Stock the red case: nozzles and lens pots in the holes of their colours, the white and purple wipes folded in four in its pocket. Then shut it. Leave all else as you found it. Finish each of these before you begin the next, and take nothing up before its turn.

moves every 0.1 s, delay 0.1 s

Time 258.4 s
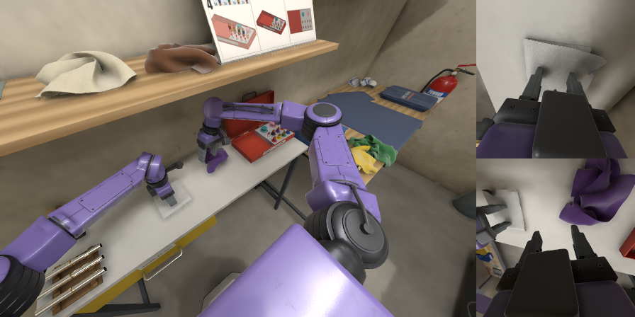C549 R464626362478597487557524579060e555566341 L427651326500600500438500578050e400582248 E462548

L508500491500518500500
L507500491500519500500
L508500491500519500500
L508500490500519500500
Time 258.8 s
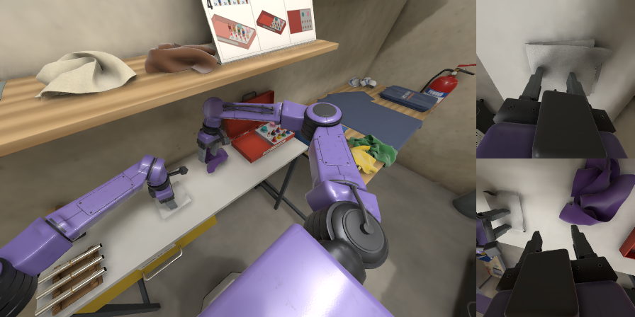C549 R464626362478597487557524579060e555566341 L430651323500600501457499590050e399581247 E462548

L508500490500519500500
L507500491499519500500
L508501491499519500500
L508501491499519500500
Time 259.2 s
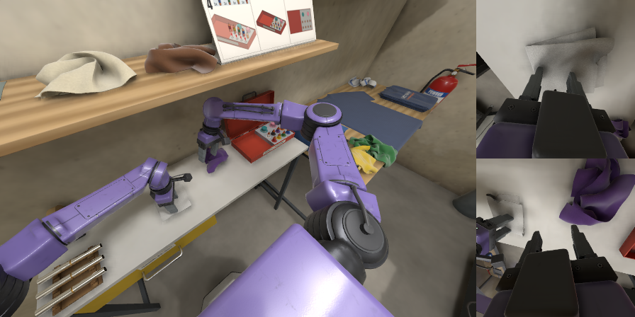C549 R464626362478597487557524579060e555566341 L433651320499600500479499598050e397579245 E462548

L508500490500519499500
L508500491500519499500
L508500491500518500500
L508501491500518500500
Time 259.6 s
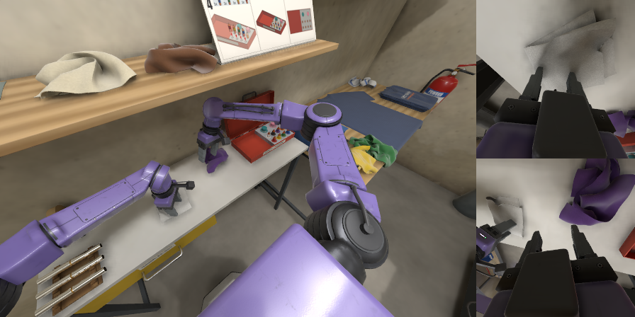C549 R464626362478597487557524579060e555566341 L436652317500600500503500600050e396578245 E462548

L508500491500519500500
L508501490500519500500
L508500490500519500500
L508501490500519500500
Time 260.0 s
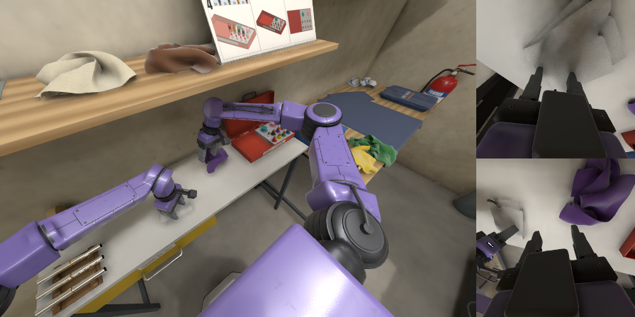C549 R464626362478597487557524579060e555566341 L439652313500600501526500597050e396577244 E462548

L508500491500519500500
L508501491499519500500
L508500491499519500500
L508501491499519500500
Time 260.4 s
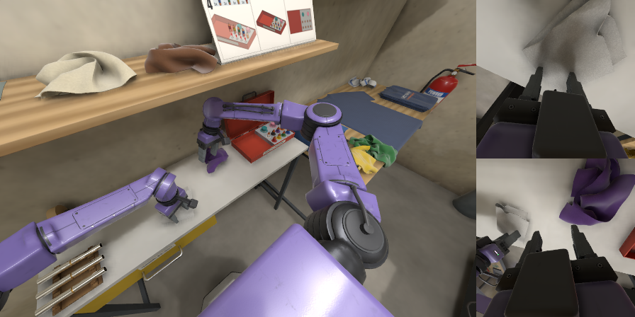C549 R464626362478597487557524579060e555566341 L442652310500600500548500588050e395576243 E462548

L508500491500519500500
L508501491500518500500
L507501491500517500500
L506501492500516500500
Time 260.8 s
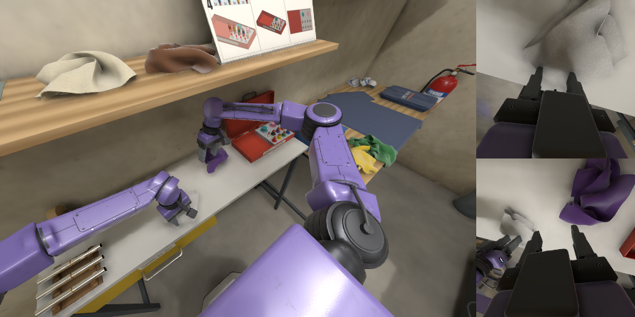C549 R464626362478597487557524579060e555566341 L445652307500600500567500574050e395574243 E462548

L505501494500513500500
L504501495500509500500
hold
hold
